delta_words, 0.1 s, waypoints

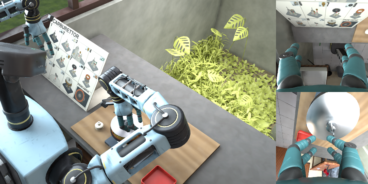R 21 877 743, 37 92 -11, 26 0 96, 26, tips 19 -23 131, 19 19 130, -19 23 131, -19 -23 131. L -392 779 1077, 0 100 0, 73 0 -69, 112, tips 19 66 131, 19 -66 131, -19 -66 131, -19 66 131. Base. Camera 1054, 3 69 72, 100 -4 0

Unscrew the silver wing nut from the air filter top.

R left 3 up 4 away 14 tipaway 0 open 3t500500500i500503501m500500500r500500500 L down 1 away 1 B500500500
